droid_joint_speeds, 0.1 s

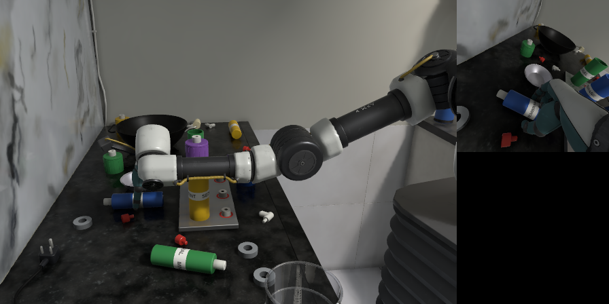R joints 60 12 34 -32 -81 100, 640 -476 29, 23 -6 -97, -22 -98 1, 33, tips 15 14 124, 15 80 126, 6 44 74, -10 40 66, -21 39 59. Torso joints 323. Base. Camera 687 415 503, -29 -88 -37, -95 31 0

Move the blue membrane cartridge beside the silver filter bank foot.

[0.00, 0.00, 0.00, 0.00, 0.00, 0.00, 0.68, 0.002, 0.009, 0.000, 0.000, 0.000, 0.000, 0.000, 0.000, 0.000, 0.000, 0.000, 0.000, 0.000, 0.000, 0.000, 0.000, 0.000, 0.000, 0.00]
